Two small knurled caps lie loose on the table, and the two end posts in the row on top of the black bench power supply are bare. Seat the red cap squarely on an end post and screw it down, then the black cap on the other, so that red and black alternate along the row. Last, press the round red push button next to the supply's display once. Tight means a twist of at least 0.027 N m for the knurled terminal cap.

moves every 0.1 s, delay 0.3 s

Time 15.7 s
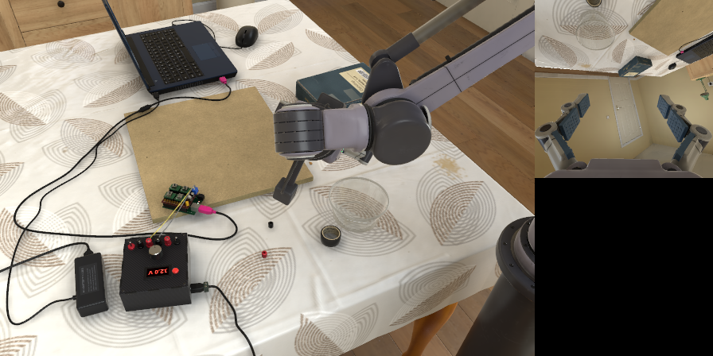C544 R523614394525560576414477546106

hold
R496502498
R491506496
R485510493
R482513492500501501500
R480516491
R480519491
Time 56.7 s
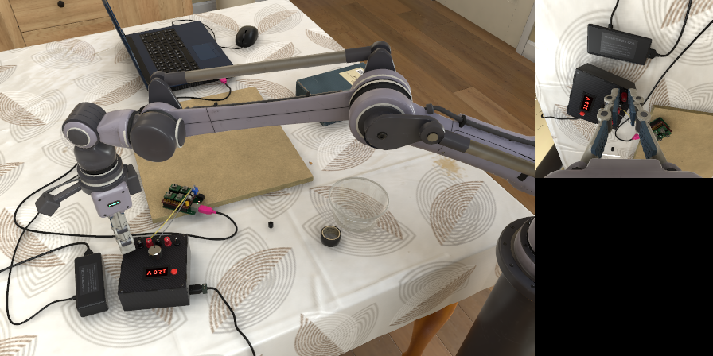C544 R440660380500600500442500581014

R498500503500556500500
R499500504500560500500
R499500504500560500497
R500500504500561500500
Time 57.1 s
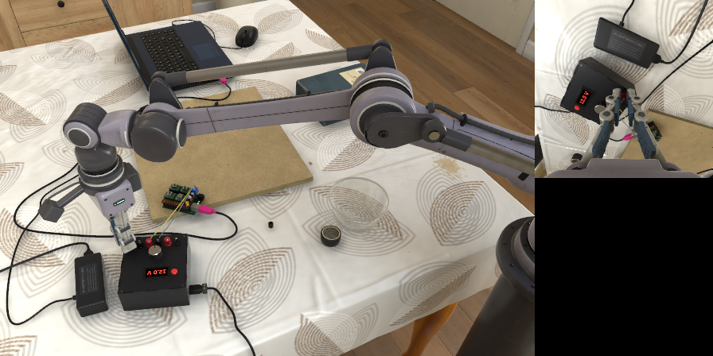C544 R440660380500600500437500577009

R501500503500561500500
R501500503500552500505
R500500500500511500500
R499500498500467500500
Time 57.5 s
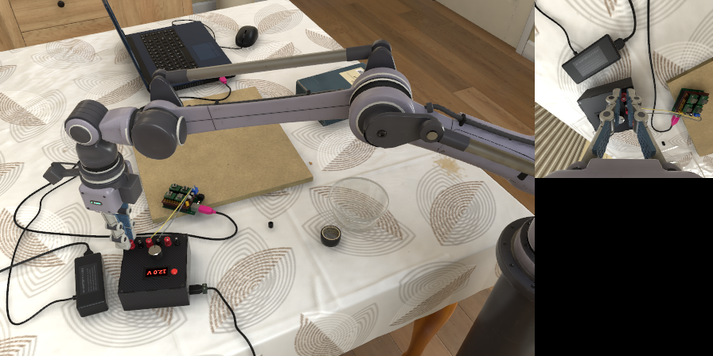C544 R439660382500600500520500598009

R499500496500444500500
R500500496500439500500
R500500496500439500500
R501500496500440500500
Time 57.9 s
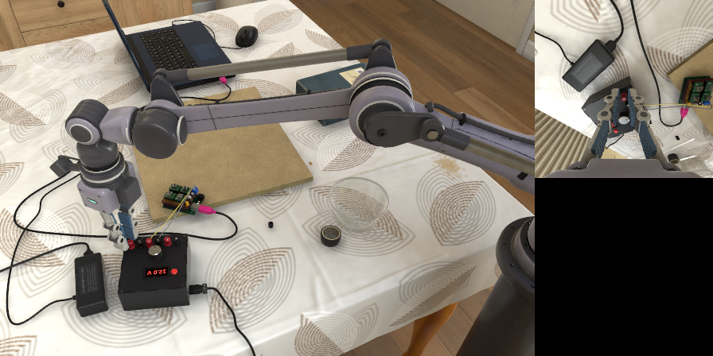C544 R439660382500600500529501596014

R502500497500440500500
R502500498500447500494
R500500500500489500500
R499500502500534500500
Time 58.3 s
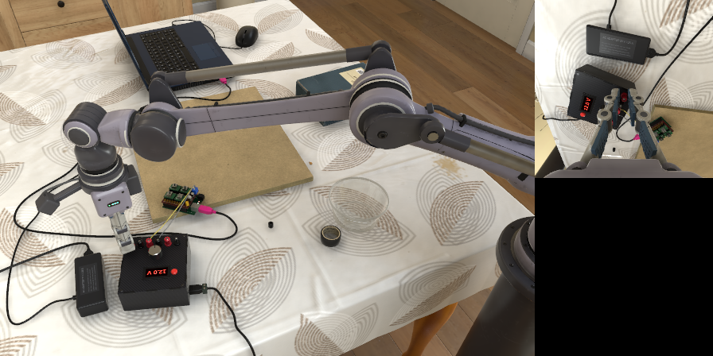C544 R440660380500600499443501582014

R498500503500556500500
R498500503500560500497
R499500504500561500500
R500500504500561500500
